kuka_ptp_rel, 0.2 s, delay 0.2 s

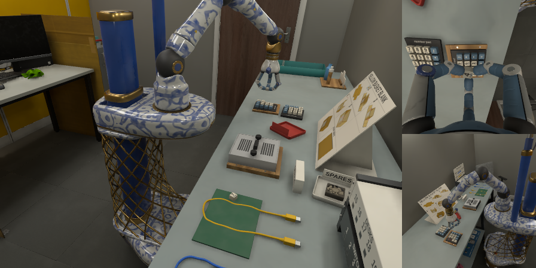R joints -56 37 -12 91 9 54 -108, 405 372 118, 0 -1 -100, -86 51 -1, 18, tips 0 -18 132, 15 8 132, -14 7 133. Torso joints 548. Base. Camera 492 -889 521, -28 83 -48, 94 33 2

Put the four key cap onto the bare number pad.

PTP_REL {A1 -0.03, A2 5.27, A3 1.61, A4 -4.89, A5 -0.84, A6 -0.60, A7 -1.62}
GRIP(3.2)
